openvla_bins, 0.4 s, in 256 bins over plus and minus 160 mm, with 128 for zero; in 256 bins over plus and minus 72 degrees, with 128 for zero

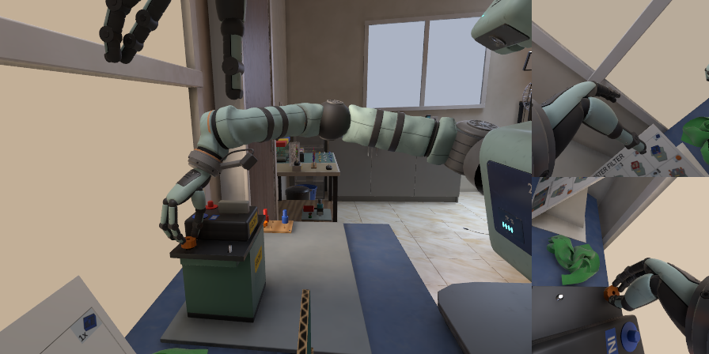R -137 101 570, 5 97 22, -78 18 -60, 14, tips 11 27 104, 20 54 105, 5 54 105. L -72 -89 263, -30 92 26, 94 33 -7, 81, tips 13 10 103, 18 -89 104, 3 -90 105. Base. Camera 413, -4 -98 -22

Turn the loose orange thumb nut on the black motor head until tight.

128 129 127 132 216 147 44 130 129 128 128 126 128 129 127 128 128 128 128 128 128 128 255 128 128 128 128 128 128 128 128 128 128 128 128
